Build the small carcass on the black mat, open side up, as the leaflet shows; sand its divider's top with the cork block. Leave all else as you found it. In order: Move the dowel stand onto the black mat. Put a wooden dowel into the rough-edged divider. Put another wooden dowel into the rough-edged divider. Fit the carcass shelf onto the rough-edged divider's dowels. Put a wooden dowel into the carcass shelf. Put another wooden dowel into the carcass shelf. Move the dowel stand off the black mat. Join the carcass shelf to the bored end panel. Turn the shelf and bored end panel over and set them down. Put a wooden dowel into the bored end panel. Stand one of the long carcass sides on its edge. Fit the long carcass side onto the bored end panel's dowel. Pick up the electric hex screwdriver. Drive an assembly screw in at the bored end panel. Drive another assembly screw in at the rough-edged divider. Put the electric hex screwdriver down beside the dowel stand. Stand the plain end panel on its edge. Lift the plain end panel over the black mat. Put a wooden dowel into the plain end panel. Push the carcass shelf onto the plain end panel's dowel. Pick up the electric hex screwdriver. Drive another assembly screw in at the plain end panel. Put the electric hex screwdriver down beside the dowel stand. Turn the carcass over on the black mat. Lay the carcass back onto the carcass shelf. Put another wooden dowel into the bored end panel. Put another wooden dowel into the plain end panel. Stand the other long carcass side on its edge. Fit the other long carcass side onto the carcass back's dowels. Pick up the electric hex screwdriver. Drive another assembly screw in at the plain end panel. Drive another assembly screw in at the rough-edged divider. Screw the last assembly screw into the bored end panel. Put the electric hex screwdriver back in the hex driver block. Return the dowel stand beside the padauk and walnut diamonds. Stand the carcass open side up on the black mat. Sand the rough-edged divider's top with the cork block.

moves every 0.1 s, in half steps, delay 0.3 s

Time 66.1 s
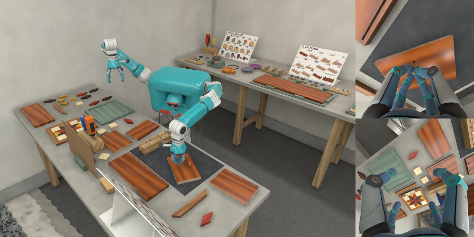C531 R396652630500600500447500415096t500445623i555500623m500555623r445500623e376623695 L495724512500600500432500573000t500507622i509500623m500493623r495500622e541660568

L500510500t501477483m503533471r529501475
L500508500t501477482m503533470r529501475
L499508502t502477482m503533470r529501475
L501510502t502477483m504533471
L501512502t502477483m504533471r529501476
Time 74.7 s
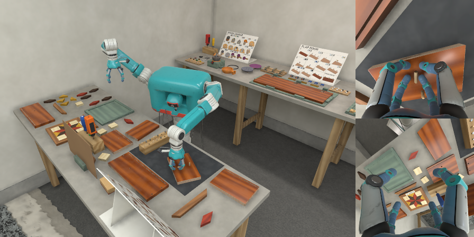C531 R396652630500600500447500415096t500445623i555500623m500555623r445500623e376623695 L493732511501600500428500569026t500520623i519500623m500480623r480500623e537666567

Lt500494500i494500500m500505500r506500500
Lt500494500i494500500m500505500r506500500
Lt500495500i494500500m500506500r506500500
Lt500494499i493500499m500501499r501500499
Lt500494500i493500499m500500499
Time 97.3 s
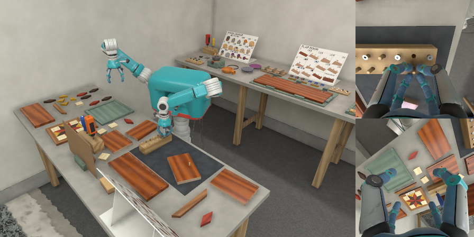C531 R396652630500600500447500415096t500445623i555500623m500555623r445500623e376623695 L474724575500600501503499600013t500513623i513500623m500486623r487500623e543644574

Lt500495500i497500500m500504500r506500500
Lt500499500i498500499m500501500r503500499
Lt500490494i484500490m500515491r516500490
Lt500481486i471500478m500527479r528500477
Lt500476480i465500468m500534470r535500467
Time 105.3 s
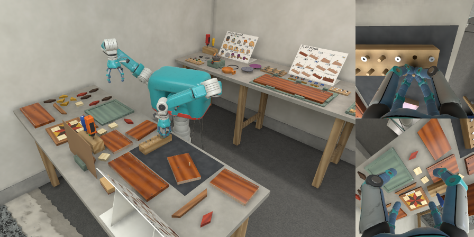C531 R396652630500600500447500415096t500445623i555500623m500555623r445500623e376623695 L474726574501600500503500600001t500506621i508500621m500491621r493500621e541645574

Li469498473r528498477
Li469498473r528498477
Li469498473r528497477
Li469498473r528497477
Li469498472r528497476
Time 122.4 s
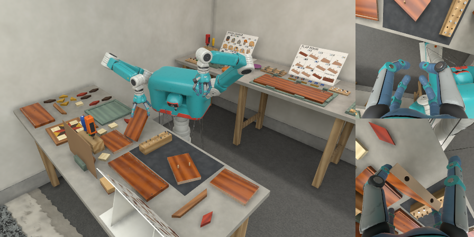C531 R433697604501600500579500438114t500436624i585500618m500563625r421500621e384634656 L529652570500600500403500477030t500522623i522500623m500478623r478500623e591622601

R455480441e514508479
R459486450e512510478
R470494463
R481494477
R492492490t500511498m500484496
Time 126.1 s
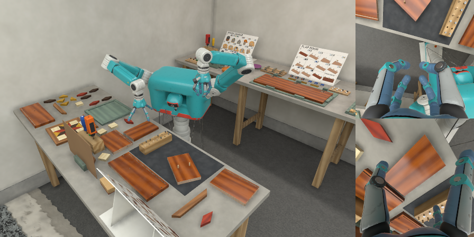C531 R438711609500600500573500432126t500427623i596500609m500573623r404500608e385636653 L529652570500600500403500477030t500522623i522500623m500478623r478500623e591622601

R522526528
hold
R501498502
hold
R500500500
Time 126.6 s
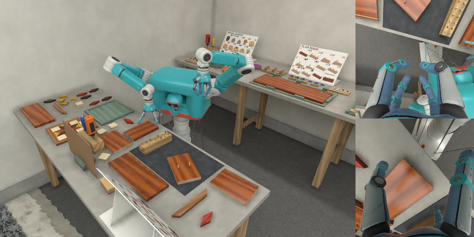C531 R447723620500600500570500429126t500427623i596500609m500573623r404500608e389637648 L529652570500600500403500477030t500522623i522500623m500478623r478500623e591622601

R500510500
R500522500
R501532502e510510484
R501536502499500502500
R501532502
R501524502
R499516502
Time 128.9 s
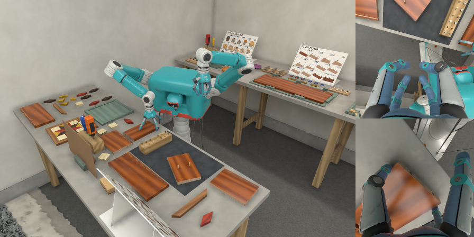C531 R447735619499600500570500429114t500436624i591500613m500563624r407500611e391642643 L529652570500600500403500477030t500522623i522500623m500478623r478500623e591622601

Ri496500503r507500505
hold
Ri498500501
Ri499500500r505500504
R501494502503500497500
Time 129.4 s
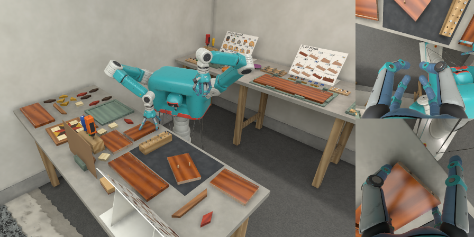C531 R447735619499600499570500429114t500436624i585500618m500563624r407500612e392642643 L529652570500600500403500477030t500522623i522500623m500478623r478500623e591622601

R501486502i498500501
R500474500i496500502r507500505
R497460497i495500503r507500505
R494446492
R488436489i497500501r505500503
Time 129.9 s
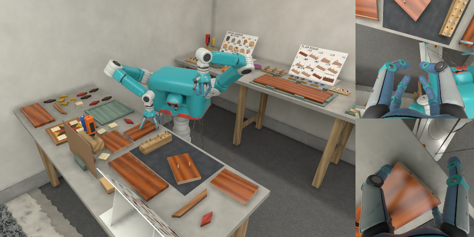C531 R447732620500600500570500429114t500436624i582500619m500563624r410500614e391641644 L529652570500600500403500477030t500522623i522500623m500478623r478500623e591622601

R482426481e485474533
R478426480r504500502e488476532
R485452486i498500501r504500502e493484521
R495482497
Rr504500502
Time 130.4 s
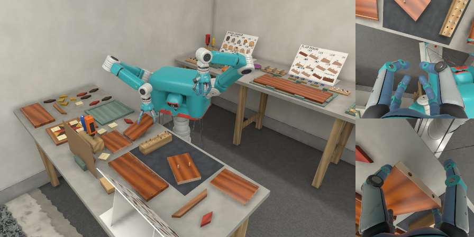C531 R443715616501600501570500429114t500436624i577500621m500564624r418500619e386635652 L529652570500600500403500477030t500522623i522500623m500478623r478500623e591622601

hold
R499490498
R486464484
R469436469499502502500r502500501
R457430460
R452434454
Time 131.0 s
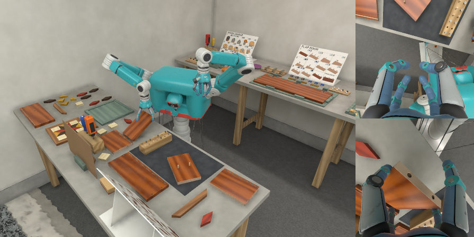C531 R442712614501600501570500429114t500436624i575500622m500563624r422500621e386634654 L529652570500600500403500477030t500522623i522500623m500478623r478500623e591622601

R447444449e494500507
R447454449e498500501
R466472471
R490488491
hold
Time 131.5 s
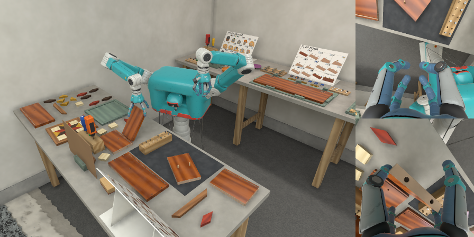C531 R429696602500600501569500428114t500436624i575500622m500563624r424500622e383633657 L529652570500600500403500477030t500522623i522500623m500478623r478500623e591622601

hold
R475486477498500501500
R452476454
R447478451498500499500
R454486455e506510485
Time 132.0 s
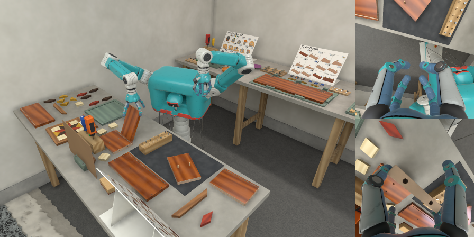C531 R425693598500600501570501428114t500436624i575500622m500563624r424500622e383634656 L529652570500600500403500477030t500522623i522500623m500478623r478500623e591621601

R467492469e507506487
R478492480e504504491
R488492491t500486498i521500486m500520498r480500487e503502495
R497488497i521500486m500529499
Rr484500489
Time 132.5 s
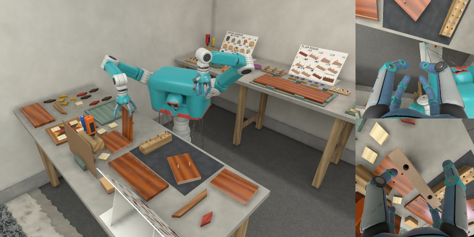C531 R413690586500600500570500428065t500456625i575500622m500535625r424500622e384637653 L529652570500600500403500477030t500522623i522500623m500478623r478500623e591622601

R503494503i507500494
Rr497500497
hold
hold
hold
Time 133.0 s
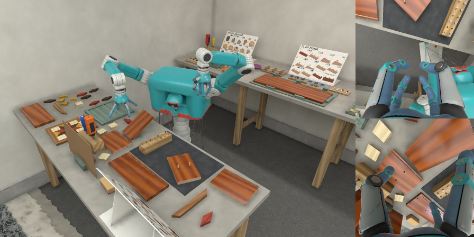C531 R412688586500600500570500428107t500439623i596500609m500560623r405500610e384637653 L529652570500600500403500477030t500522623i522500623m500478623r478500623e591622601

R499496502r497500497
R499494502
hold
hold
hold
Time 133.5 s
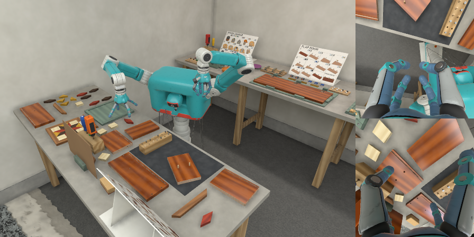C531 R412688586500600500570500428108t500439623i596500608m500561623r406500611e384637653 L529652570500600500403500477030t500522623i522500623m500478623r478500623e591622601

R502490501502498501500
R502484501
R502480501
R499478502
hold
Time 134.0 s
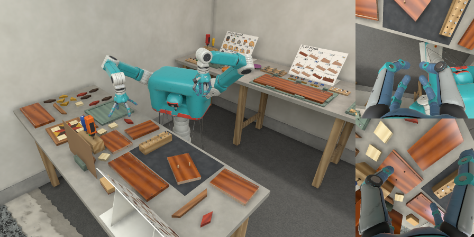C531 R412686585500600500570500429108t500439623i596500608m500561623r406500611e385636652 L529652570500600500403500477030t500522623i522500623m500478623r478500623e591622601

R502494501
hold
hold
R516514519500502500500t500496500m500504500
R534534536500504500500t500488500m500512500
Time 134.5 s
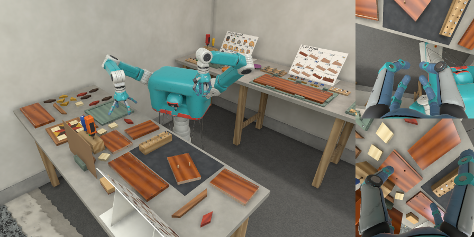C531 R412684585500600500570500429108t500439623i596500608m500561623r406500611e386636652 L529652570500600500403500477030t500522623i522500623m500478623r478500623e591622601

R551550549500504500500e488496515
R562560557500504500500e492494514
R564564564500506500500
R564564564501506498500
R564564562501506498500
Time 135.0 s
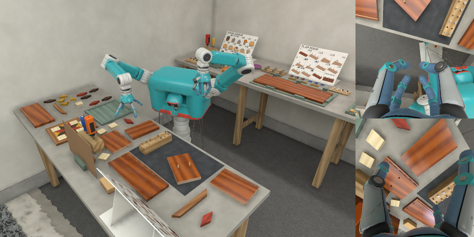C531 R423695595499600500568501427126t500427623i596500608m500572623r406500611e383635655 L529652570500600500403500477030t500522623i522500623m500478623r478500623e591622601

R566564563500506500500e516498486
R566564563500506500500e526496478
R563560560500506500500e530498473
R555552551e530502471
R541540540501504498500e527502476
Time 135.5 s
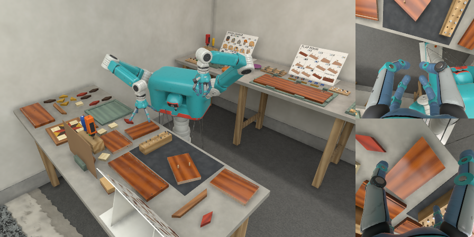C531 R441714612500600500564500423126t500427623i596500608m500573623r406500610e386635652 L529652570500600500403500477030t500522623i522500623m500478623r478500623e591622601

R521520522e514502487
R506504508
hold
hold
R500510500
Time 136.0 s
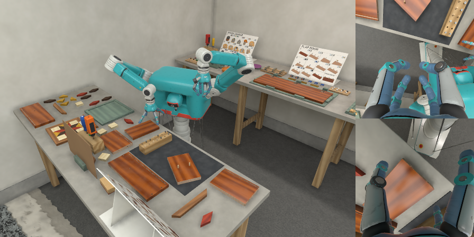C531 R450723621500600500561500421126t500427623i596500608m500573623r406500610e392635647 L529652570500600500403500477030t500522623i522500623m500478623r478500623e591622601

R500524500498498501500
R501534502
R501536502
R499530502
R499524502
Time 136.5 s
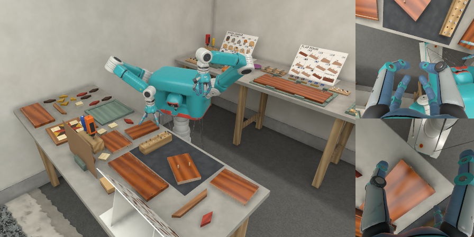C531 R450728621500600500562500422126t500427623i596500608m500573623r406500610e393637645 L529652570500600500403500477030t500522623i522500623m500478623r478500623e591622601

R502516501
R502512501
hold
Rr497500497
R499498502r497500497
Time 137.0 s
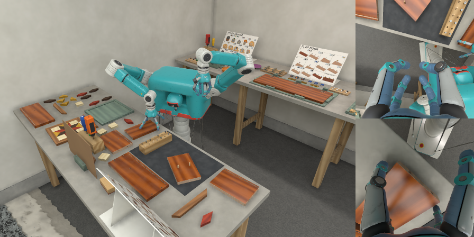C531 R450735621500600500562500422126t500427623i596500608m500573623r405500610e394641642 L529652570500600500403500477030t500522623i522500623m500478623r478500623e591622601

Rt500509500m500491500r499500499
Rt500510501m500494501
Rt500508502i499500501m500488503r501500500
Rt500513503i497500503m500478504r503500502
Rt500519503i496500504m500469503r505500504
Ri495500504m500471502r506500505
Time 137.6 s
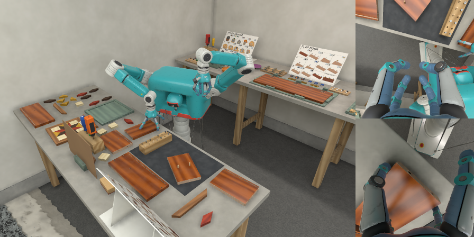C531 R450735621500600499562500422118t500434624i596500608m500566624r405500610e394641642 L529652570500600500403500477030t500522623i522500623m500478623r478500623e591622601

Rt500521502i495500504m500471501r507500505
Ri495500504r507500505
Ri494500504
Ri494500504r505500504
Ri494500504m500470501
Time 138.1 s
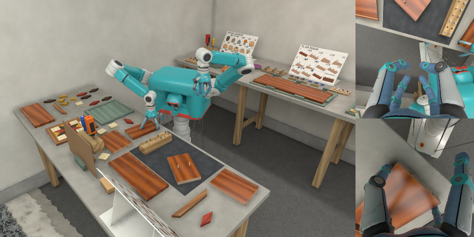C531 R450735621499600499562500422114t500436625i590500613m500564625r407500612e394641642 L529652570500600500403500477030t500522623i522500623m500478623r478500623e591622601

Rt500520501i494500503
Ri494500503r506500505
R502496501i494500503r507500505
R502492501503500497500t500520502i495500503
R500482500i496500502r507500505
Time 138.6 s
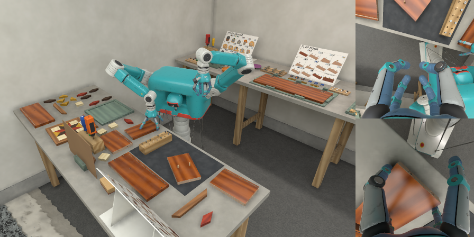C531 R450735621499600499562500422114t500436624i582500619m500564625r407500612e394641642 L529652570500600500403500477030t500522623i522500623m500478623r478500623e591622601

R496470499503500497500
R493454496
R488440491e486476529
R481432485e485472535
R476422481
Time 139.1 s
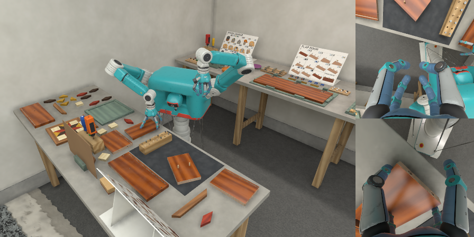C531 R449730620501600500562500421114t500436624i576500622m500564625r415500617e391639645 L529652570500600500403500477030t500522623i522500623m500478623r478500623e591622601

R469420475
R462424472
R461434469
R462446472
R471454478
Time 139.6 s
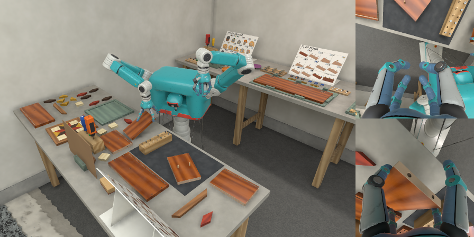C531 R442711615501600500562499421114t500436624i575500622m500563625r418500620e385633655 L529652570500600500403500477030t500522623i522500623m500478623r478500623e591622601

R479454484e501488513
R488452491e505484512
R495452497e506484510
R498452499
R498454499
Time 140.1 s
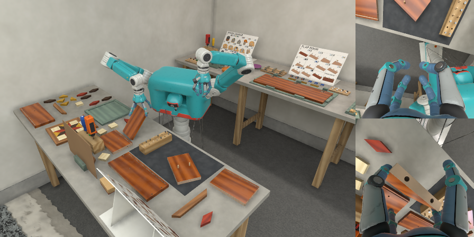C531 R434697608501600501562500421114t500435624i575500622m500563625r418500620e383631659 L529652570500600500403500477030t500522623i522500623m500478623r478500623e591622601

R500458500
R502462501
R501474502
hold
R500494500
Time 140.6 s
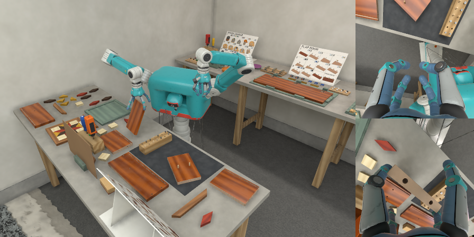C531 R433686608501600501562500421114t500435624i575500622m500563625r418500620e385628661 L529652570500600500403500477030t500522623i522500623m500478623r478500623e591622601

hold
R501496502
R501492504499500502500t500533500i501500499m500454496
R503482505t500545496m500438487
R503476503497500503500t500546496i501500500m500437486
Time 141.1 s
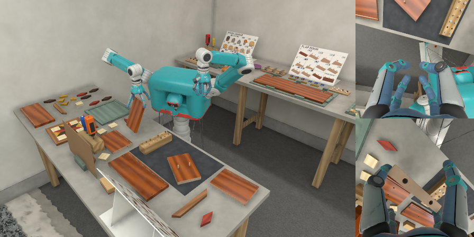C531 R433684608501600501562500421114t500435624i575500622m500563625r418500620e385628661 L529652570500600500403500477030t500522623i522500623m500478623r478500623e591622601

R503476503t500547494m500436484
R501480502i499500501
hold
hold
hold
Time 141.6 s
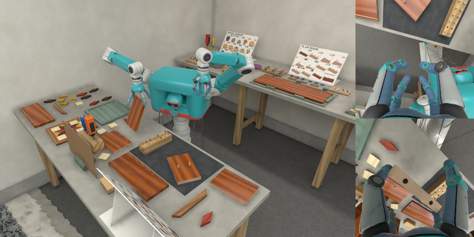C531 R434680608499600500562500421113t500437624i577500621m500563624r418500620e386626662 L529652570500600500403500477030t500522623i522500623m500478623r478500623e591622601

R501494502 L501494502
R501486502e496504493 L501486502e501504488
R501474502e489504487 L501476502e503500480
R500466500e487496486 L501468502e503488482
R501456502e491488487 L501458504e502478484
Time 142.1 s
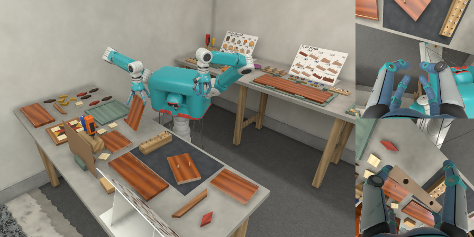C531 R434679608499600500562500421113t500437624i576500622m500564624r418500620e385627662 L529652570500600500403500477030t500522623i522500623m500478623r478500623e591622600

R501448502e492482490 L501450502e500474485
R501444502e496478491 L502446501e497470487
R501448502e498476491 L502450501e496468491
R501454502e498474493 L501454502498500499500e498468493
R501456502e499472496 L501456504e498470493
